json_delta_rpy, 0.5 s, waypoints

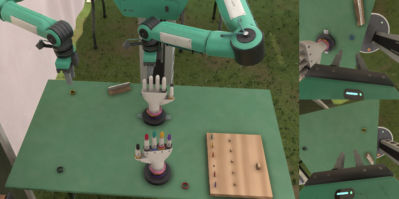R 434 -260 178, -1 1 -100, -100 -8 1, 31. L 306 32 139, 0 0 -100, -100 -8 0, 43. Base. Camera 1388 207 1094, -69 -12 -71, -16 99 -1

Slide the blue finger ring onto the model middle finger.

{"right": {"position": {"x": 0.3, "y": 0.0, "z": 0.4}}, "left": {"position": {"x": -8.0, "y": -30.5, "z": -89.2}, "rotation": {"roll": -0.2, "pitch": 0.0, "yaw": 0.0}}, "base": {"forward": 0.0, "left": -0.2, "turn_left": 0.0}}
